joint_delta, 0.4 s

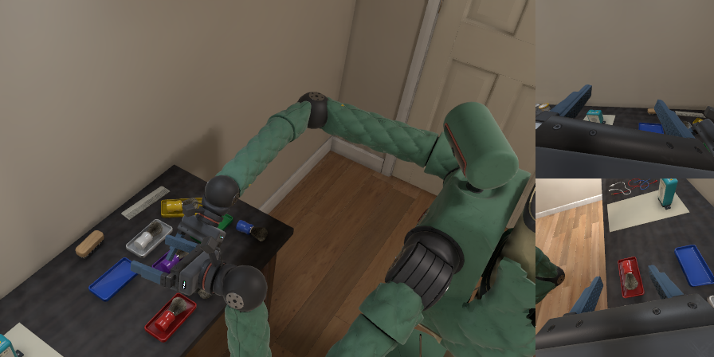R joints 94 -6 -86 89 -93 44 8, 591 519 168, -1 76 -65, 100 1 0, 80. L joints 16 52 49 131 -125 81 -6, 531 672 402, 99 15 -7, 12 -95 -30, 110. Torso joints 489. Camera -28 1191 1306, 37 -64 -67, -83 -56 7

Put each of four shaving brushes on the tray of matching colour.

done
